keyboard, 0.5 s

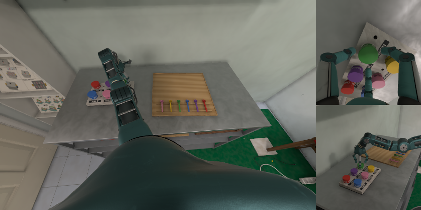R -263 553 573, 1 100 -1, 3 -1 -100, 72, tips 0 -44 153, 38 22 153, -38 22 153. Base. Camera 639, 0 84 54, 100 0 0

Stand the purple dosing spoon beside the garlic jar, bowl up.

> z76 thumb 0 -33 -1 index 30 17 -2 middle -29 18 -2
